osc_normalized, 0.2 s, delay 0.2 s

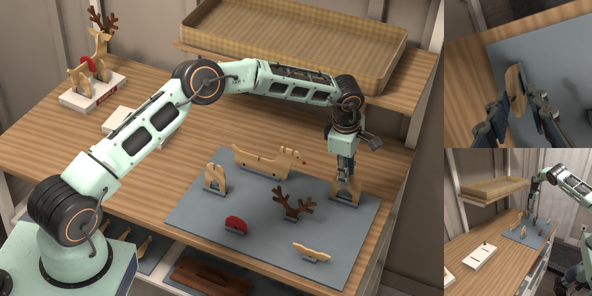R 514 -510 934, 13 -11 -98, -96 22 -15, 28. Base. Camera -719 -496 2085, 72 18 -67, 25 -97 0

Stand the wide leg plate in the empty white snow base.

[0.003, 0.002, -0.026, -0.009, 0.015, -0.002, 0.59, 0.000, 0.000, 0.000]
